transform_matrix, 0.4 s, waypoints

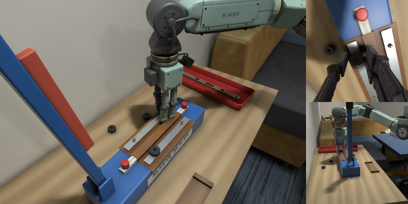R 694 119 91, 0 1 -100, -98 18 0, 33. Base. Camera 394 417 461, 58 -51 -63, -67 -74 -2
matrix: -0.184 -0.983 0.002 0.694 -0.983 0.184 0.006 0.119 -0.006 -0.001 -1.000 0.091; gripper: 0.033
base: 0.000 0.000 0.000

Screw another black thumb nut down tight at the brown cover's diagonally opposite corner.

matrix: 0.163 -0.987 0.000 0.694 -0.987 -0.163 0.006 0.119 -0.006 -0.001 -1.000 0.091
